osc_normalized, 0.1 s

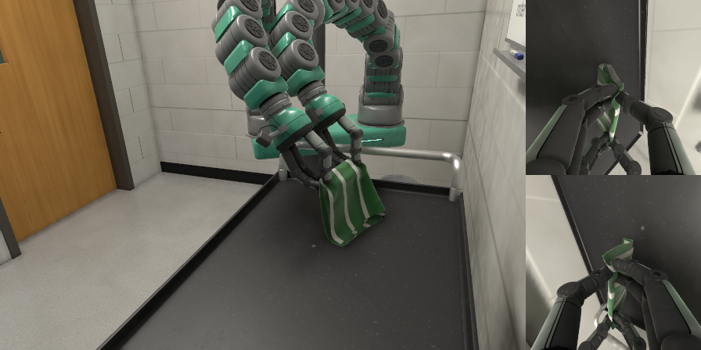R 764 -201 969, 45 45 -77, -57 -51 -64, 0, tips 0 -8 145, 12 6 146, -12 7 147. L 694 -121 973, 50 38 -78, 58 52 63, 0, tips 0 11 145, 12 -3 146, -12 -3 147. Camera 1387 -367 1252, -92 8 -39, 11 99 -6

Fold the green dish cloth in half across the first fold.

[-0.033, -0.018, -0.027, -0.001, 0.001, -0.011, 1.00, 0.000, 0.000, 0.000, 0.000, 0.000, 0.000, 0.000, 0.000, 0.000, -0.027, -0.015, -0.030, 0.000, 0.001, -0.017, 1.00, 0.000, 0.000, 0.000, 0.000, 0.000, 0.000, 0.000, 0.000, 0.000]
